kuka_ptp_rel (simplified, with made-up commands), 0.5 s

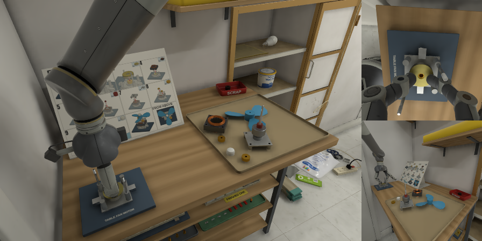R joints -44 72 3 62 -18 55 32, 545 491 59, -1 0 -100, 100 1 -1, 18, tips 0 -23 175, 30 124 157, 0 19 177, -30 125 157. Torso joints 904. Base. Camera 117 463 488, 78 -32 -55, -41 -91 -5

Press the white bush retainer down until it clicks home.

PTP_REL {A1 0.06, A2 -1.45, A3 0.00, A4 1.30, A5 0.02, A6 0.07, A7 -0.05}
GRIP(31.3)
SET_thumb({thumb_x 0.0, thumb_y -13.9, thumb_z 1.0})
SET_index({index_x 0.0, index_y 2.7, index_z -2.1})
SET_middle({middle_x 0.0, middle_y 15.6, middle_z 1.6})
SET_ring({ring_x 0.0, ring_y -0.6, ring_z 1.2})
SET_base({forward -0.3, left 0.0, turn_left 0.05})
